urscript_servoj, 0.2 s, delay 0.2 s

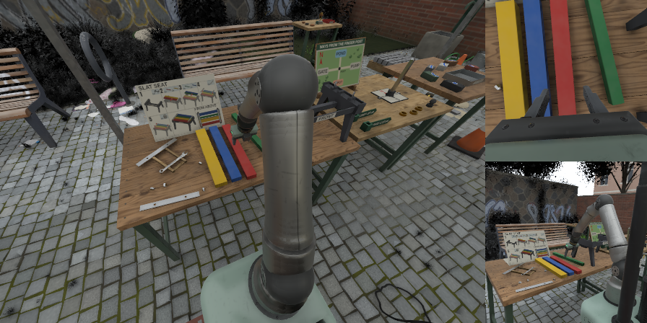R joints 14 26 1 107 9 25 -19, 600 -112 115, 37 -1 -93, -2 -100 0, 63. Torso joints 389. Camera 5 120 679, 62 -25 -75, -37 -93 0
servoj([0.2403, 0.4597, 0.0168, 1.8742, 0.1577, 0.4348, -0.3370])
rq_move(109)
set_torso([0.389])

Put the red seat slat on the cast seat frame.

servoj([0.2757, 0.5875, 0.0748, 1.8883, 0.1951, 0.2281, -0.3832])
